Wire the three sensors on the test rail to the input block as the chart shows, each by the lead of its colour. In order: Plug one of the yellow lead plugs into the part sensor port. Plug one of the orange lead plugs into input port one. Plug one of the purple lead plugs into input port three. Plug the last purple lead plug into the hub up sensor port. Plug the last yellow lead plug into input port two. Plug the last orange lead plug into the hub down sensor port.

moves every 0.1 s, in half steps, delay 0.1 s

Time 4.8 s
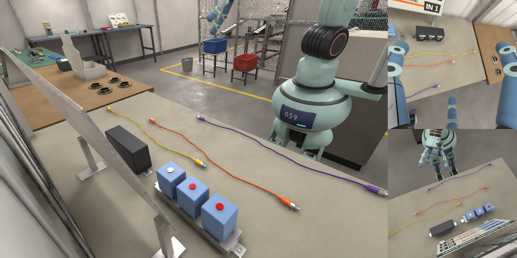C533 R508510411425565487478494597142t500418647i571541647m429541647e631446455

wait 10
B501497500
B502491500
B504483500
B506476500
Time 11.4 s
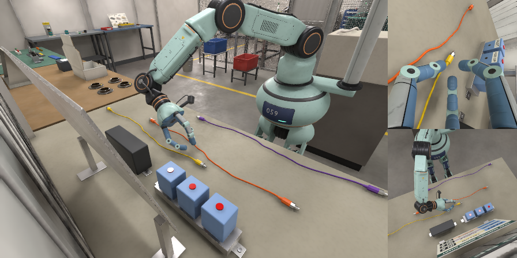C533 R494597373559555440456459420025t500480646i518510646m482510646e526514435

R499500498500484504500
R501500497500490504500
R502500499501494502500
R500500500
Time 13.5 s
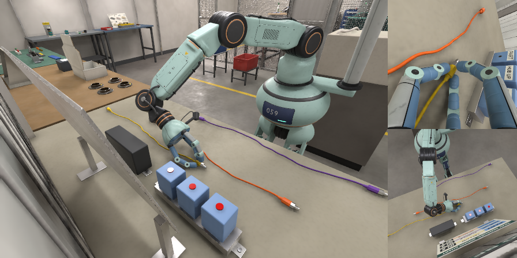C533 R501607363562555444463458417015t500487645i514508646m487511646e527523428

Rt500499500m504493497
Rt500500501i496498498
R499504498
R499498498
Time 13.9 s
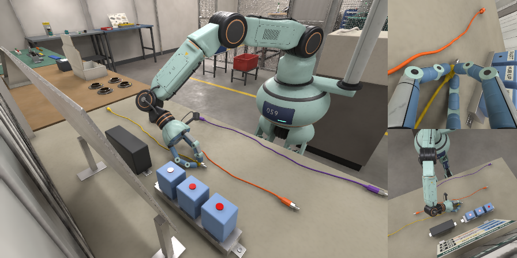C533 R501607363562556444463458417011t500488644i509505644m488511646e527523428

R499490498
R501480497
R500472500i501501501m502496499
R501472502t500502499i502501501m501497499
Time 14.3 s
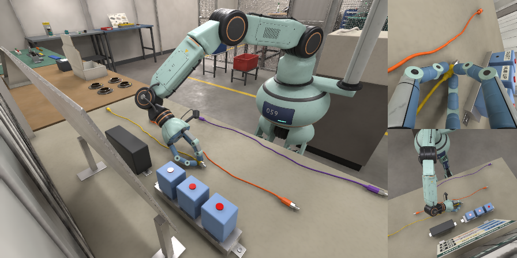C533 R501603363562556444463458417012t500485646i509505644m488509646e528520428

R501476502
R500482500m501497499
hold
hold
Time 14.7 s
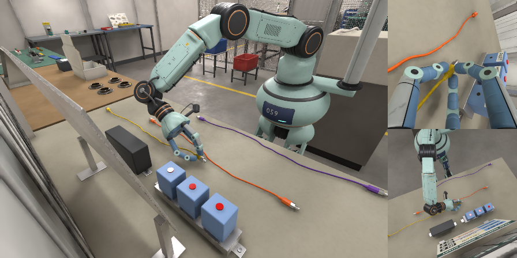C533 R501600363562556444463458417013t500485646i511506644m487509646e529517428

hold
hold
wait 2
R505494496500506500500
R511488489500516500500
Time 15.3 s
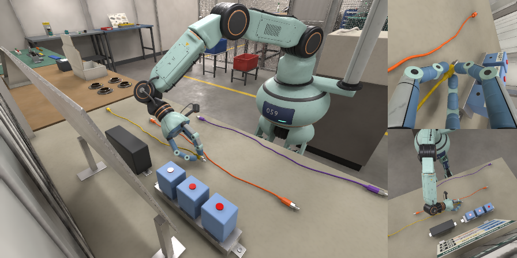C533 R502599362560556442460458418013t500485646i511506644m487509646e529515428

R519478482500526500500
R527472475500534500500
R533470468500544500500m501498500
R536472465500548500500
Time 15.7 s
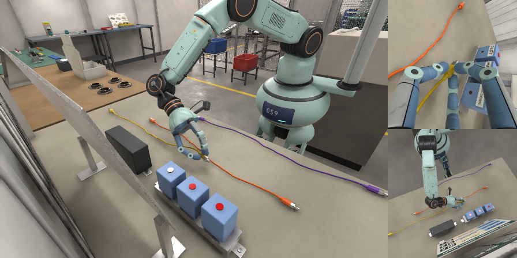C533 R506594357544555430442458430014t500485646i511506644m486509646e536499428

R538478464500548500500
R539486463499550498500t500503499m503497499
R541492463499550498500
R541496463498550501500
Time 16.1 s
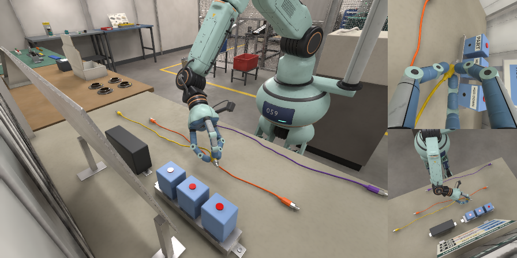C533 R515590347512555417418458460013t500486646i511506644m486509647e547485426

R541498461498550501500
R541500461500550500500
R540502459500550500500
R537504458498550501500
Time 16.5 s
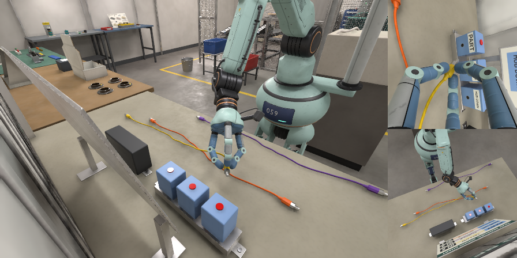C533 R523591339481555419409458493013t500486646i511506644m486510647e560478419

R537508456498552501500t500503499i499499500m504497498
R535510457498550501500i498499500
R528516457500546500500t500504498m505496497
R516518457500540500500
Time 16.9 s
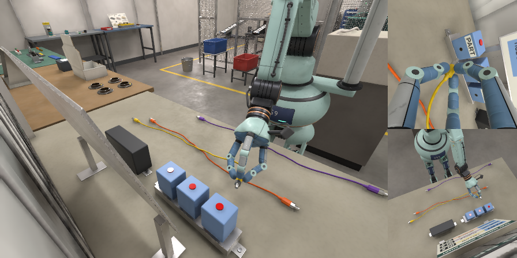C533 R529593331457555428412458521012t500486645i510505644m487510647e572479408

R505518464498532501500m504495498
R495514470499524503500
R489510478501514502500
R490506487500508500500t500503499
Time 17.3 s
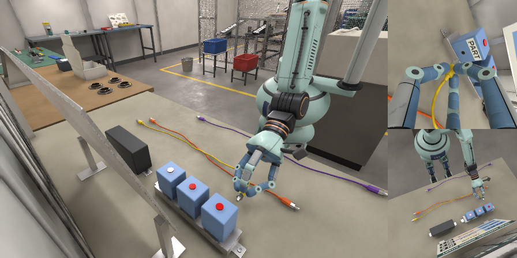C533 R529597325445555437417458536011t500487645i509505644m488510647e576484401

Rt500502499i501500500m502495498
R497500499
hold
hold
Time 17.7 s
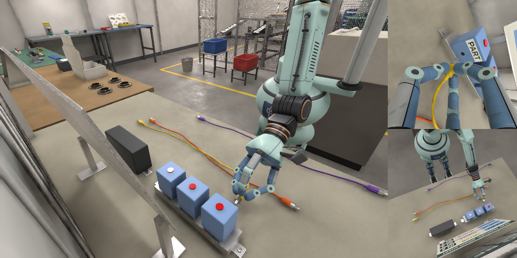C533 R528597325444555438417458538012t500486645i510505644m487510647e576485400

hold
R497500497500502500500
R495500493502506499500
R489500489503510497500
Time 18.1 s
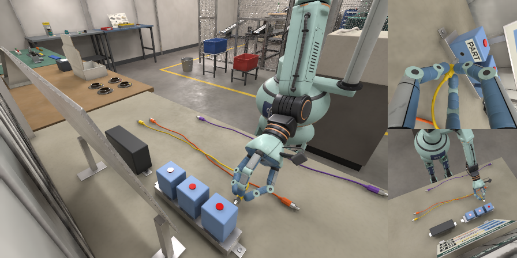C533 R527597324443555439418458539012t500486645i510505644m487510647e577485400

R486502486503512497500
R485502484503512497500
R490500485503510497500
R490498487503506497500
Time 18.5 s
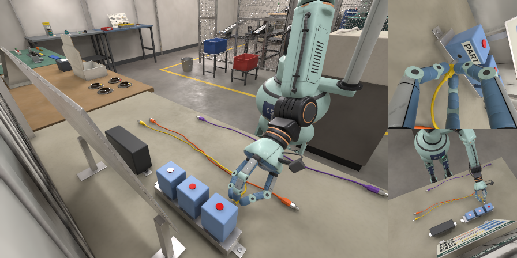C533 R524597321439558446421459545012t500486645i510505644m487510647e577487398

R492500490501504497500
R493500494500502500500
R497500497
hold
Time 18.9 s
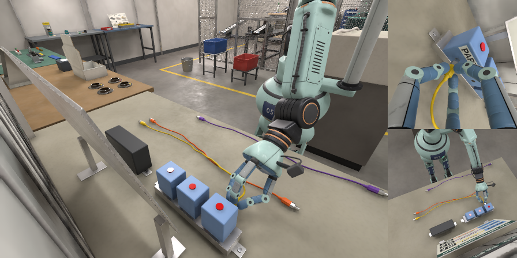C533 R523597320439559447421460546012t500486645i510505644m487510647e577488398

hold
hold
hold
hold
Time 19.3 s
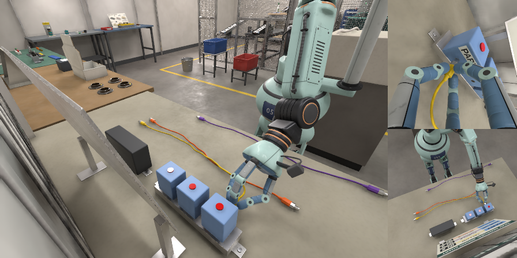C533 R523597320439559447421459546012t500486645i510505644m487510647e577488398

R500500500494500507500t500503499i499500500m504496498
R500502500487500516500t500504498i498499499m506495497
R500504500484500519500t500505498i497499499
R500504500482500520500
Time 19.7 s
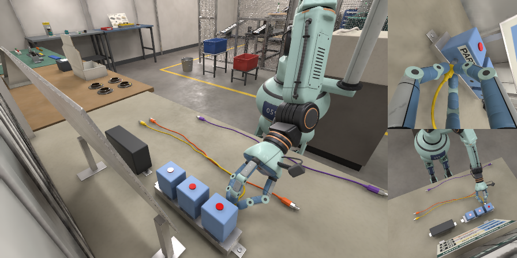C533 R523597320434549443425456549010t500486645i508505644m487510647e577491396

R503504501483500522500i498499499m506494496
R502502499484500519500t500506498i497498499m508493496
R499502498489500511500t500505498i499499499m506494496
Rt500504498i501500500m505494497
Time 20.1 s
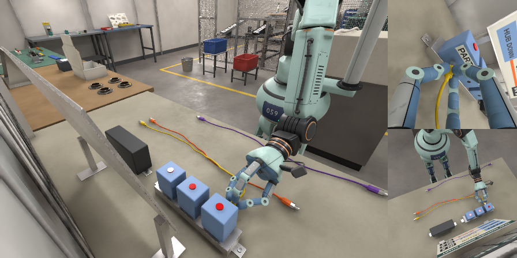C533 R523597320429534438430453554008t500487645i506503643m488510646e577496392

Rt500505498i500500499m506493496
Rt500506497i498499499m508492495
Rt500507496i496498498m509491494
Rt500509496i496498498m510490494
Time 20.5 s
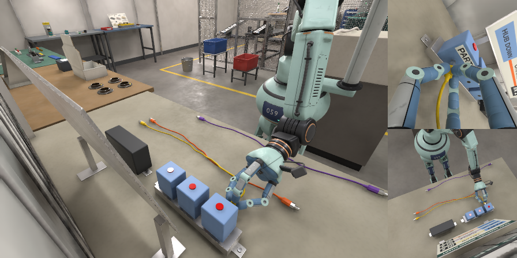C533 R523597320429534438430453554006t500487645i505503642m488510646e577497392

Rt500509496i495498498m512489493
Rt500510495i495498497m512489492
hold
R497500497i496498497
R496500495t500508496i498499499m510489494
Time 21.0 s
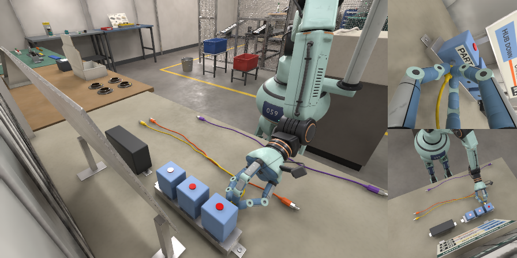C533 R523597319429534438430453554005t500488645i504502641m489510646e577497392

R494500496t500510496i497498498m511488493
R494500496
R495500493t500509495
R495500493
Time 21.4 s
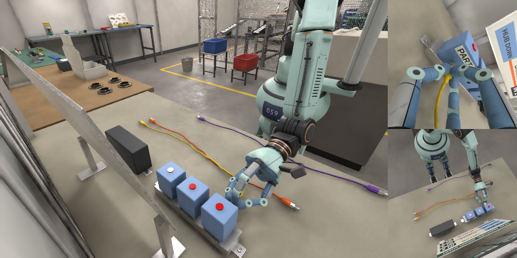C533 R523597319429534438430453554003t500489645i503502641m490510646e577497392

Rt500509496i496498498m512489492
Rt500505498i496498498m509496495
Rt500498503i505503506m500502503
Rt500500503m500501503
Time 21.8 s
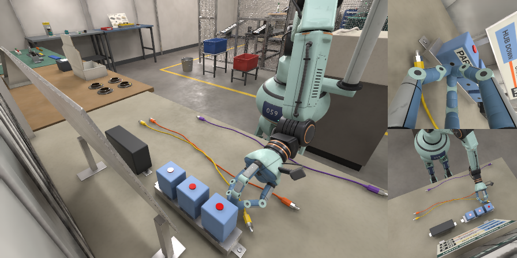C533 R522597318429533438430453554000t500491644i504502641m492504644e577497392

Rt500501502i503502504m501500502
Rt500504501i497499501m504498501
Rt500505500i496498500m504498500
Rt500503499m502499499
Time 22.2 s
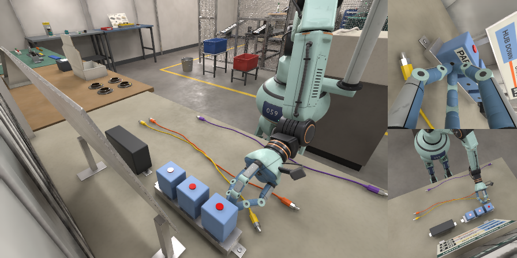C533 R522597318429534438430453554000t500492648i507504647m493504648e577497392

Rt500506497i494496496m507496496
Ri494496496
R503498503501500497500t500502499i498498498m503498498
R507496506503500497500t500493499i505503499m495502499
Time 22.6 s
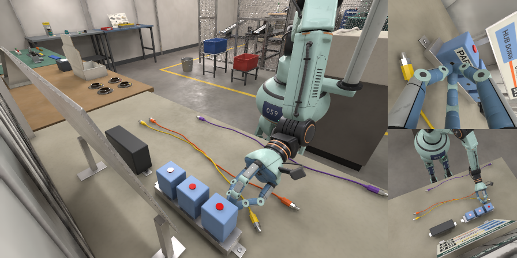C533 R522597318429534438430453554000t500493647i507504647m494504647e577497392

R513492512506500493500t500488499i510506499m490506499
R517488517511500489500t500488500i510506500m489506500
R523486521512500487500
R524486523513500484500
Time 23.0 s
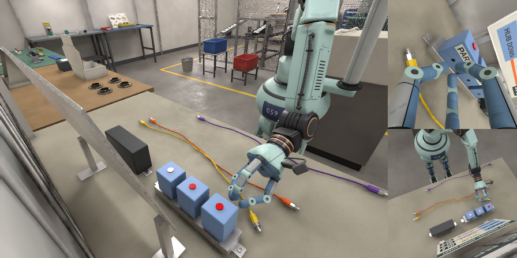C533 R525596321431541440427455552021t500481647i515509646m485509646e579490396

R523486521513500484500
R521486520512500487500
R514490514509500490500
R510494509506500493500
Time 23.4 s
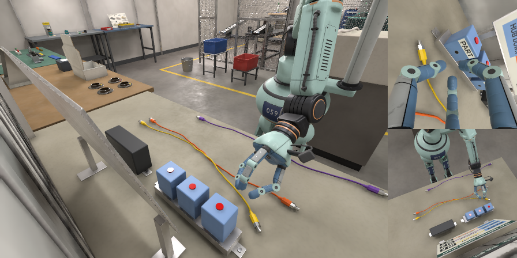C533 R531593326437554444423458547025t500479647i518510647m482510647e581482401

hold
hold
R500500500
hold
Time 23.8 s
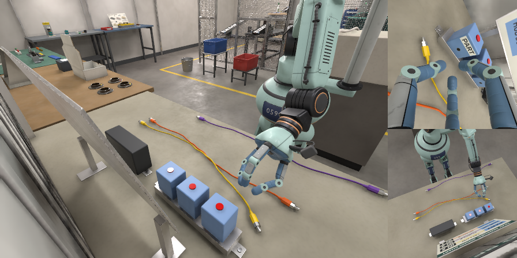C533 R531592327437555445422458547025t500479647i518510647m482510647e582481401

R500500500502500499500
R498496501503496497500
R498490501504488494500
R498482501507478491500
R498476501511470489500
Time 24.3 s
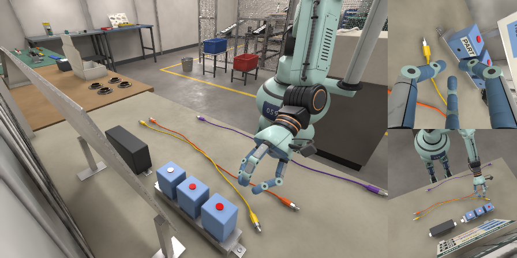C533 R531591327445560442417460538025t500479647i518510647m482510647e580478405

R496474501515464488500
R496476501515460488500
R496482501513462490500
R496492501510468494500
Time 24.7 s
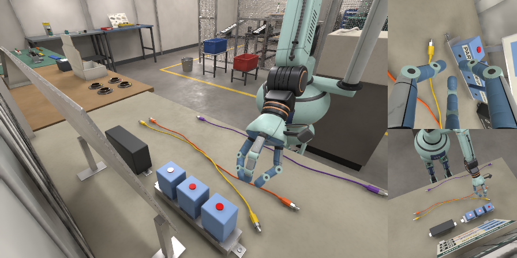C533 R531586327466570437407464510025t500479647i518510647m482510647e576472413

R498498501507470497500
R497500499506470498500
R498508501504464499500
R499520503499456498500
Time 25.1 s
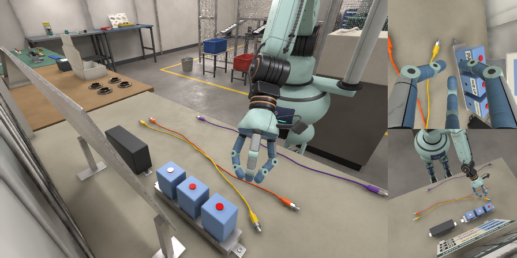C533 R531586327480573434407465491025t500479647i518510647m482510647e572473415

R500534504489454500500
R497544503481456501500
R497548503477460500500
R496544501476466499500
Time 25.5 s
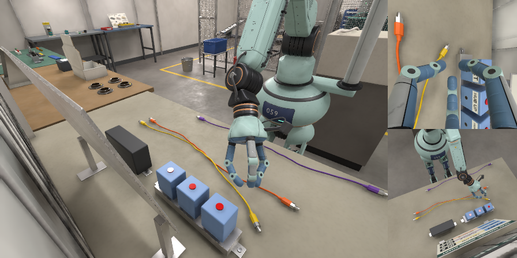C533 R531594327505565424415462462025t500479647i518510647m482510647e561483413

R496534501480476499500
R498522501487486499500
hold
R500504500497498499500
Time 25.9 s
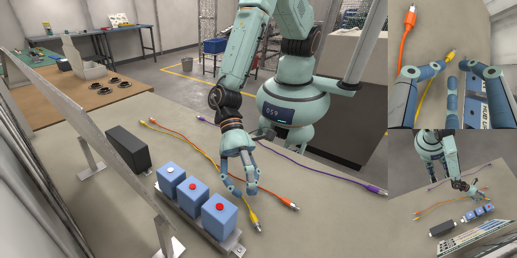C533 R531599327515556419420459456025t500479647i518510647m482510647e554491412

hold
hold
R500502494
R502506484
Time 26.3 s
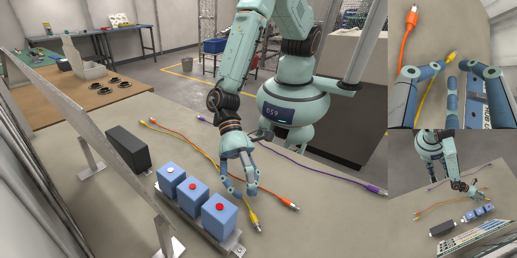C533 R531600327516556419420459456025t500479647i518510647m482510647e554491411

R504512473
R506516466
R507520463
R506520466500502500500
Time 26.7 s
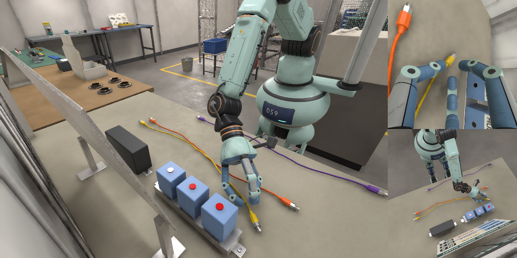C533 R532603320516556419420459456025t500479647i518510647m482510647e554496407

R503520475
R503520486
R501514491
R500514496t500505500i496497500m504497500
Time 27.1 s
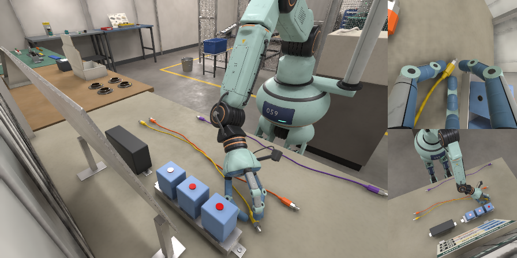C533 R533606316515556418420459457023t500482646i518510647m483511646e554499405

hold
R499512498t500500501i498499500m500498500
Rt500498500i497498498m501496498
R497510499t500500499i495497496m504494496
